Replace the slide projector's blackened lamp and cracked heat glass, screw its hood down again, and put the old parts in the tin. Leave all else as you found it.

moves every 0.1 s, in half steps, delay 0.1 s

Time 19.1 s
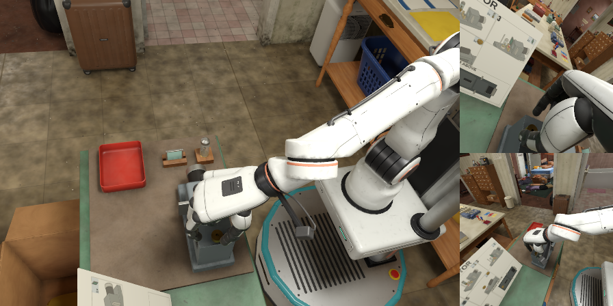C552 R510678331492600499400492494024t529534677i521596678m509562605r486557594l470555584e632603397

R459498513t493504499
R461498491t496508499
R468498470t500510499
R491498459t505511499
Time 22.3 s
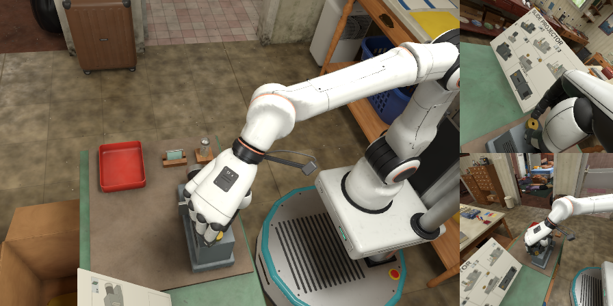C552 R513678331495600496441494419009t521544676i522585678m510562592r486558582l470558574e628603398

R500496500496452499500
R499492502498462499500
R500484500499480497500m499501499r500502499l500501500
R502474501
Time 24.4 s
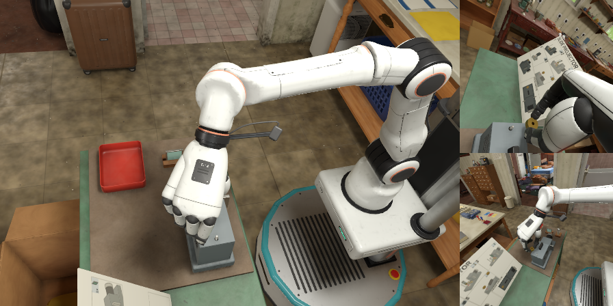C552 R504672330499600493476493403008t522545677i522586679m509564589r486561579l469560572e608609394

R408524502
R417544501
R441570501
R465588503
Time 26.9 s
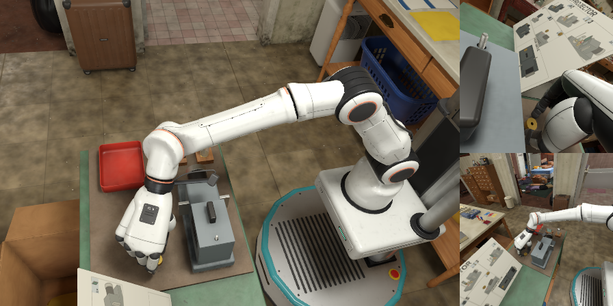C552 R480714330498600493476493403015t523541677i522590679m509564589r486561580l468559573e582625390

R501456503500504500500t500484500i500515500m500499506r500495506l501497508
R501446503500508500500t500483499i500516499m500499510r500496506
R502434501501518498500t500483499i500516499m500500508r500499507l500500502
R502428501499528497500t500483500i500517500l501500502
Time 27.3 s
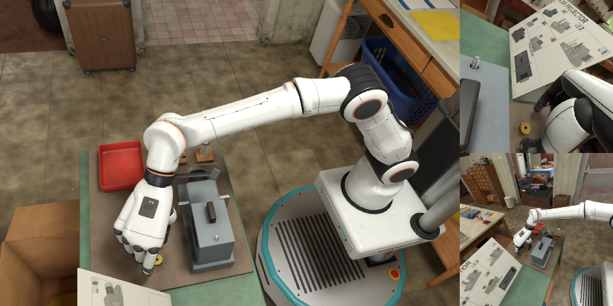C552 R480706330498600493472493404043t522522677i522610678m509562599r486556589l469556581e584623391

R502422501499532497500i500512500r500500503
R502418501499534497500t500495500m500500501r500500501
R502416501501536498500l500499502
R506418502501536498500
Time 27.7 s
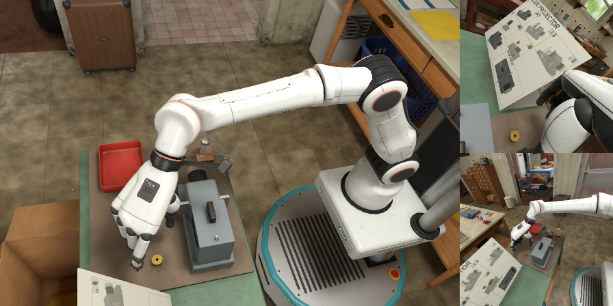C552 R480690330499600493451493413068t522505677i521627678m509562605r486557594l470556583e592617391

R513428505501536498500
R525442508501534498500l501500500
R538456513501534498500
R549468519501536498500
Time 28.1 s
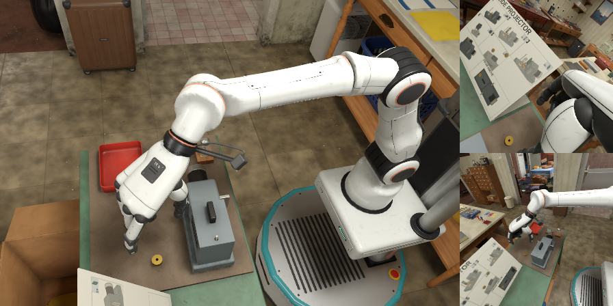C552 R482675331499600493429494430068t522506676i521627678m509562605r486557594l469555585e602611392

R560482523501536498500
R567492525501534496500
R573500527501534496500
R573504527501532496500
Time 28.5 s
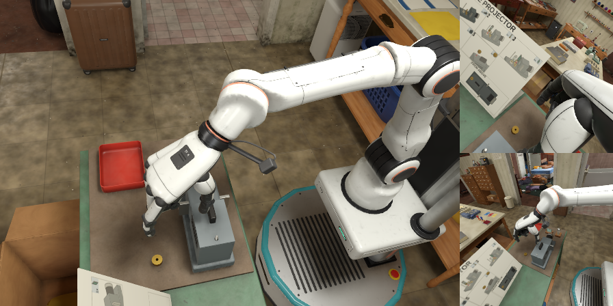C552 R494670336499600492412495452068t522506676i521627678m509562605r486557594l470555585e619605395

R564504524501526496500
R552504520501522496500
R537504515503516497500
R526502509503510497500
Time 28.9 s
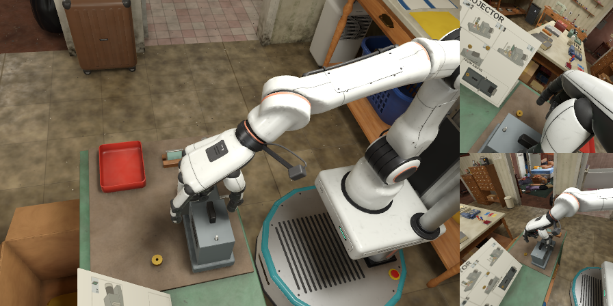C552 R507670341498600491404496472068t522506676i521627678m509562605r486557594l470555585e635603400

R513500505
hold
R501500503501500498500
hold
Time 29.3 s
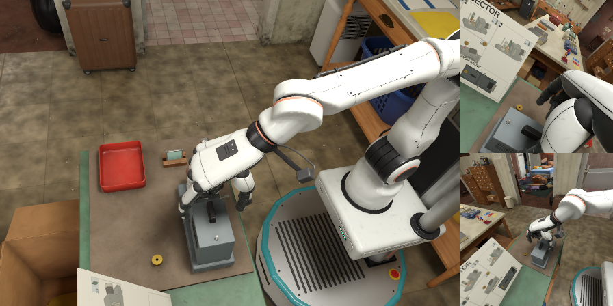C552 R510671342498600493403497476068t522506676i521627678m509562605r486557594l470555585e637603401

hold
R502512501t500504500i500497500
R502526501t500506500i500495500
R501534503t500506500i500495500
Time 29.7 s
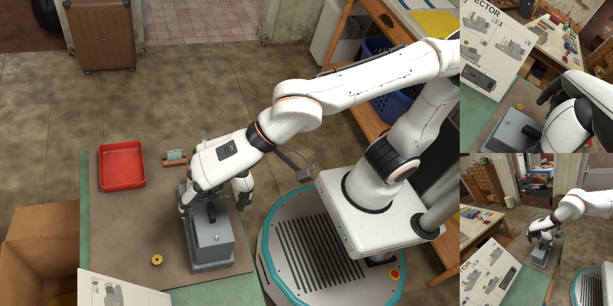C552 R510672342499600493403497477067t522506676i521627678m509562605r486557594l470555585e637603401

R503534503t500506500i500495500
R503532503t500505500i500495500
R501530503t500505500i500495500
R501526503t500504500i500495500
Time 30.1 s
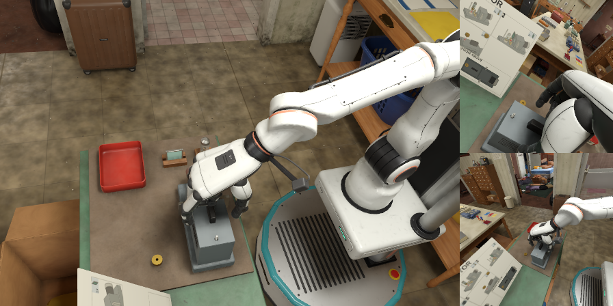C552 R511679342499600493403498476055t522514676i522620678m509562605r486557594l470555585e637603401

R501522503t500504500i500495500
R501514503t500504500i500495500
R502510501
R502506501t500511499i501489499m500500496r500501496l500501497
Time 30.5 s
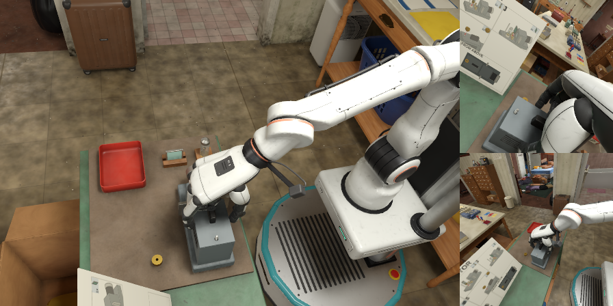C552 R511684342499600493403497476050t522517676i521615678m509562605r486557594l470555585e636603401

Rt501518498i502482498r500500496l501500496
Rt501519498i502481498m500500495r500500496l501501496
Rt501520498i502480498m500500495r500500496l501501496
R502498501i501480498r500500496
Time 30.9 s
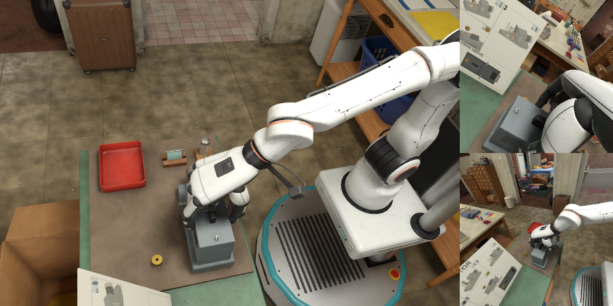C552 R511685342499600493403497477048t522519676i522614678m509562601r486557590l470556581e636603401

R502490501m500500496r500501496l500501497
R502476501m500500496r500501496l500501497
R499460502
R499448502m500500496r499501496l500501497
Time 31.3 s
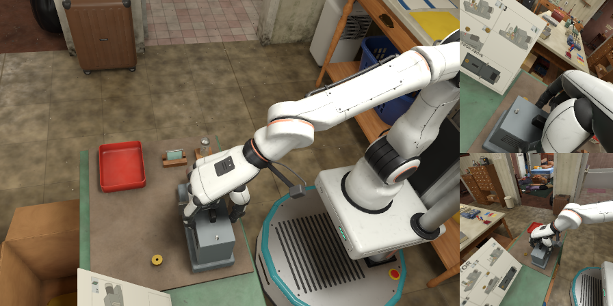C552 R511683342499600493403498477048t522519676i521614678m509562595r486558584l470558576e636603401

R501432503
R502414501m500501497r499501497l500501498
R500400500
R496400501m500502498r500502499
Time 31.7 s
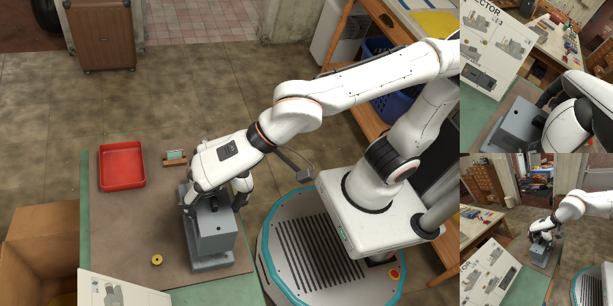C552 R511669342499600492403497477049t522519676i521614678m509562591r486559581l469559573e638603401

R474414508
R447440518
R419474525
R403494530
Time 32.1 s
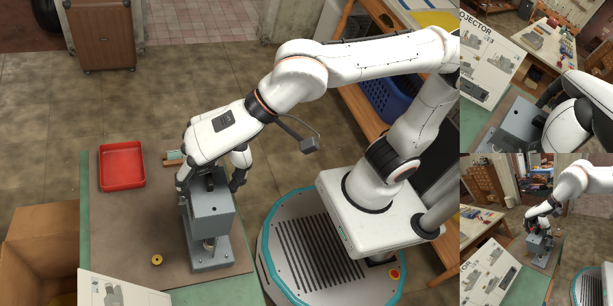C552 R505652344499600493403497477050t522519676i521614678m509564589r486560580l469559573e632603399

R398506533
R400508531
R405520531
R412538529
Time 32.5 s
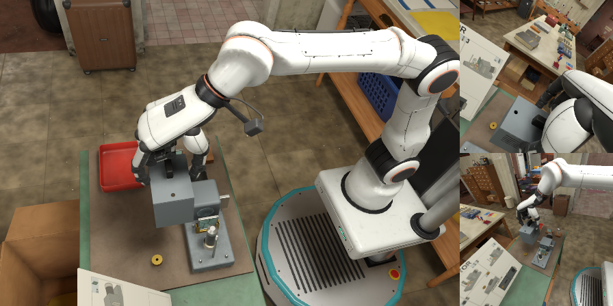C552 R484652350501600493403499476050t522519676i521614678m509564589r486560580l469559573e613607395

R433564523
R457584515
R480596508
R494600504
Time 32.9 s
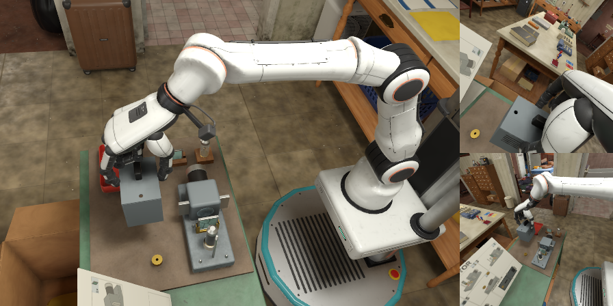C552 R469665354501600493403499476050t522519676i521614678m509564589r486560580l469559573e601612394

R502592501
R504578501
R504560501
R502542501
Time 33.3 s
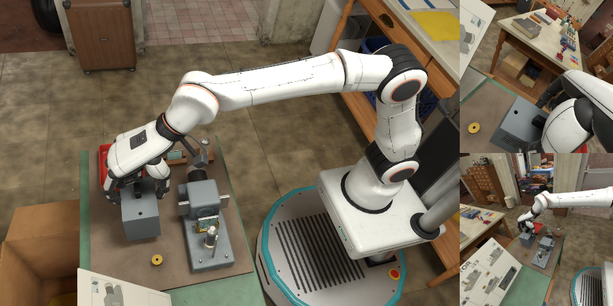C552 R468685355500600493403498476050t522519676i521614678m509564589r486560580l469559573e600612394

R502530501
R503522499
R504510501
hold
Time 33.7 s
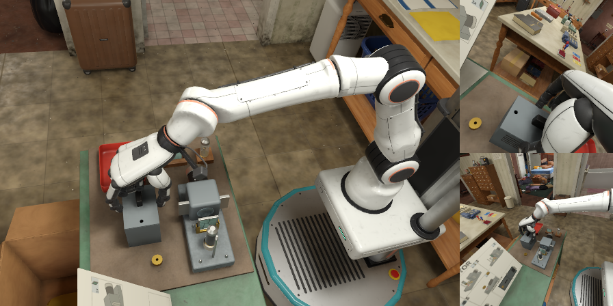C552 R468693355500600493403498476050t522519676i521614678m509564589r486560580l469559573e599613394

R502498501
hold
R502498501
hold
R502500501t500510499i501490499
Rt500499500i500499500
Ri500501500
Rt500499500i500501500
R502498501t500498500i500502500
R501496503t500497500i500502500
R501490503t500492500i500508500m500498506r500499502l501498503
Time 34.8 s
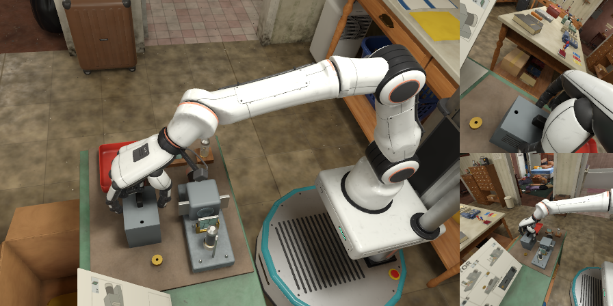C552 R468694355499600493403498476053t521516676i521616678m509564589r486560580l469559573e599613394

R502482501t500494500i500507500m500497510r500497509l501497505
R502470501m500498511l501496505
R502460501m500500509r500499504l500499506
R502452501m500501506r500500503l500500505
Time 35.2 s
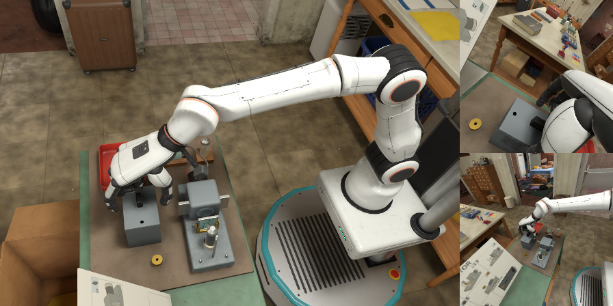C552 R468690355499600493403498477062t521509676i521624678m509561599r486557587l470556578e600612394

R502452501r500500503l500501504
R502460501r500500503
R502470501m500500501r500500503l501500502
R502482501r500500503
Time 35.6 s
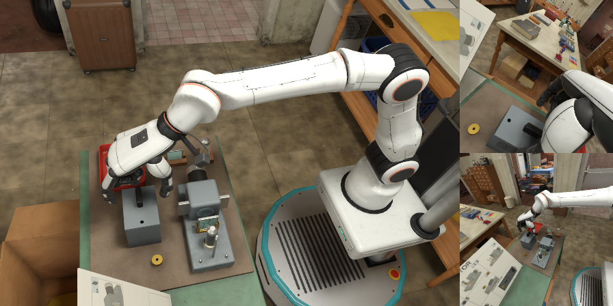C552 R468681355499600493403497477063t521509676i521624678m509562605r486557591l469556583e601612394

R502490501
hold
hold
hold
R511498498499502502500t500506500i500494500
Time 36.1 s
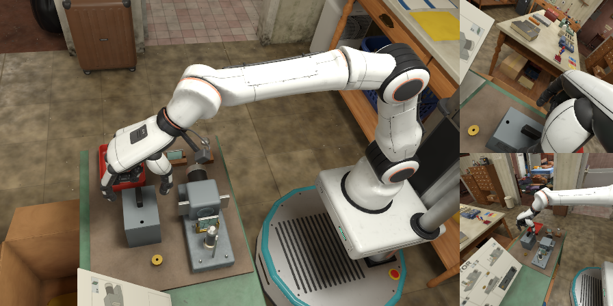C552 R468679355499600493403498477063t521509676i521624678m509562605r486557594l470556584e601612394

R525496494499506504500t500512500i500488500
R542492489497510508500t500512500i500487500
R556492485495514509500t500511500i500488500
R570492480494518511500t500510500i500495500
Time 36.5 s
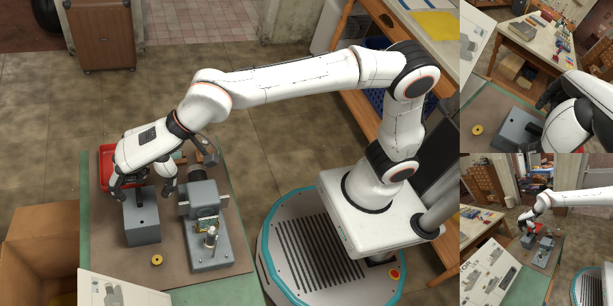C552 R472678353496600491402494481047t521519676i521613678m509562605r486557594l470556584e607609395

R582492477494522511500t500508500i501495500
R588494473494522511500t500502500i500495500
R585498474494522511500t500499500i500499500
R587504475494522511500t500505499i500494499m500500498r500500498l500500499
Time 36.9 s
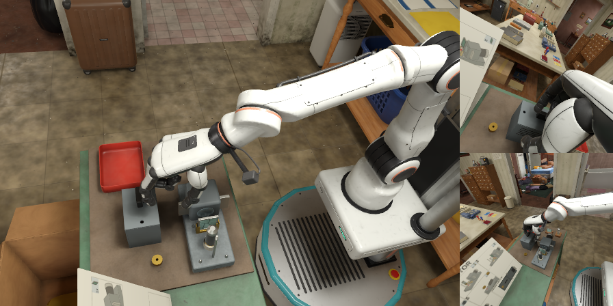C552 R488677348485598487401485497033t521529676i521605678m509562605r486557594l470556584e627604398

R585506474497520509500t500501500i500499500m500500501r499500500l500499500
R575508477497518508500t501507499i501493499m500500498r500500498l500500499
R559506482496516507500t500499501i500501501m500500501r500500501l500500501
R542506489497512503500
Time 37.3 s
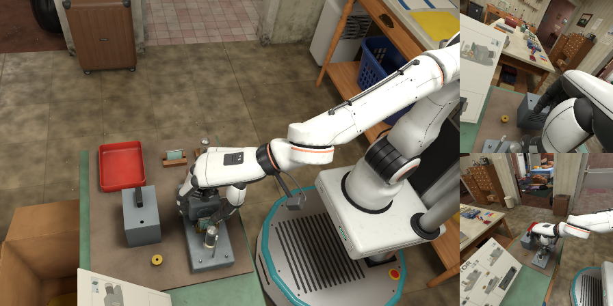C552 R505677342474596486404476513029t521532676i522601678m509562605r486557593l469555584e642603404

R529504491499508502500
R514502496t500499500l501500500
R504500499
hold
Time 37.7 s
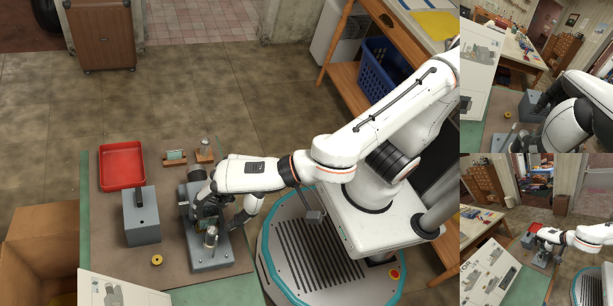C552 R512678340469594486406472519031t521530677i522603679m509562605r486557594l469556585e645603406

hold
hold
hold
R500512500t500505500i500494500
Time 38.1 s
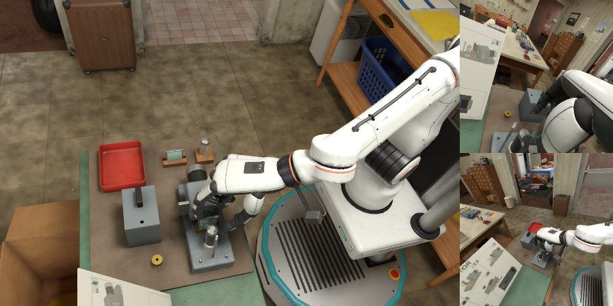C552 R512678340470595486406473519031t521530677i522603679m509562605r486557594l470556585e645603406

R500526500t500506500
R500534500t500505500i500493500
R500534500t500505500i500493500
R500534500t500504500i500493500
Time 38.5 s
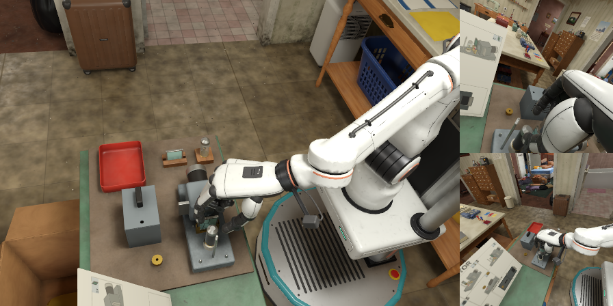C552 R512683340471595487406473519023t521535677i522597679m509562605r486557594l470556585e644603405

R501534503t500504500i500493500
R501528503t500505500i500493500
R502522501t500505500i501493500
R502516501t500505500i501492500
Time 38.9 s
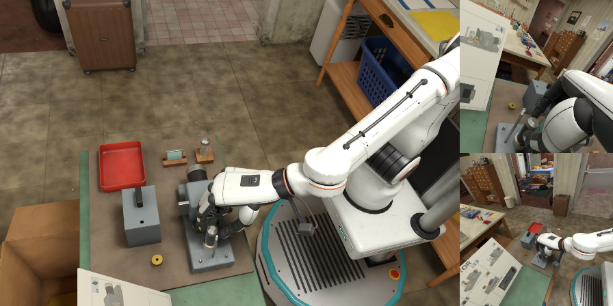C552 R512690340470595486406473519013t522541677i522588679m509562605r486557594l470556585e642603404

R499510502t500502499i501494498
R499504502t500507498i501490496m500500497r500500497l500500497
Rt501512496i502488495m500499495r500500496l501500496
Rm500500495r500500496
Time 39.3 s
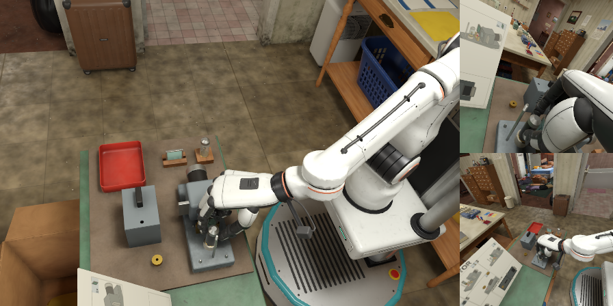C552 R512693340470595486406473519011t522541677i523585679m509562605r486557593l470556584e641603403

Rt501512497i501489497m500500495r500500496l501501496
Rm500500496r500500496
Rm500500496r500501496l501501497
R499492502m500500496r500501496l500501497
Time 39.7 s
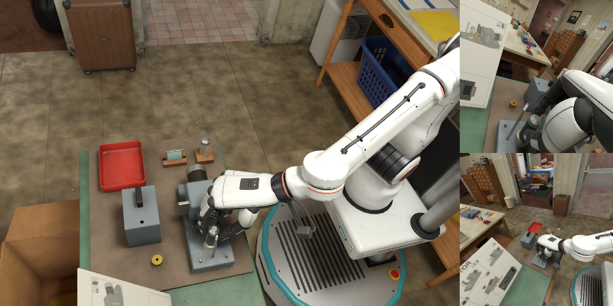C552 R512693340471595486406473519011t522542676i522585678m509562598r486557587l470557579e641603403

R500480500m500500496r500501496l500501497
R500464500m500500496r499501496l500501497
R502452501m500500496l500501497
R501440503m500501497r499502498
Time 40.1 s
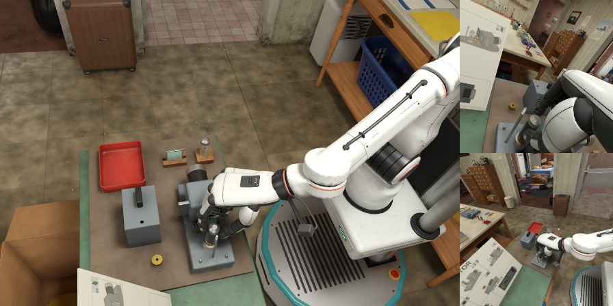C552 R512689339470595486406473519011t522542676i522585678m509562593r486558582l470558575e642603404

R499422502
R487420514496498499500m500501498r500502499l500501499
R462434536493494496500
R444460553491490495500
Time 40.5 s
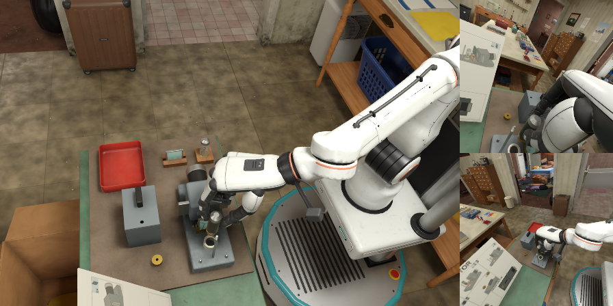C552 R511674341471594485405473519012t522542676i522585678m509563590r486560580l469559573e646603406

R437482559489488496500
R439492559488490498500
R439496561488492498500
R441498560490492499500
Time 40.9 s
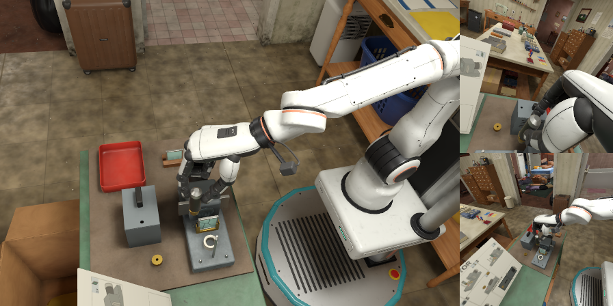C552 R499669351477594477403479513012t521542676i522585678m510564589r486560580l469560572e643603403

R438500563490492499500
R435498566488490498500
R430498567488490498500
R427500570487490495500
